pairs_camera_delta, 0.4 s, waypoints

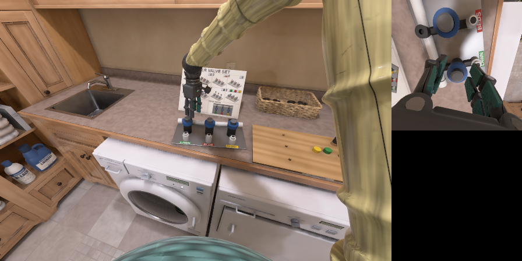R -14 -102 741, -1 76 64, -56 53 -63, 48. Base. Camera 558, 0 -76 -65

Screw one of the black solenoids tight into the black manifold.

position x=+87 y=+2 z=-31 rotation rx=-0.2 ry=-28.3 rz=-23.7 grip=-4 | base forward=+0 left=+0 turn_left=+0.0
